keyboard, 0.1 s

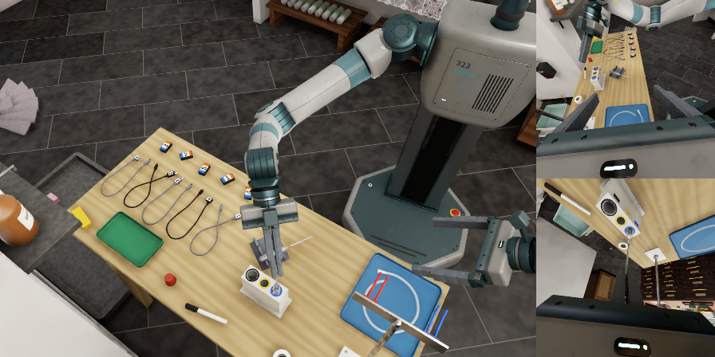R -1 903 384, 12 71 -69, 99 0 17, 3. L 339 822 406, -68 61 41, 52 1 85, 128. Camera 1133, -2 81 59, 100 2 0

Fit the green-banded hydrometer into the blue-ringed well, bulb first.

R> f9 x3
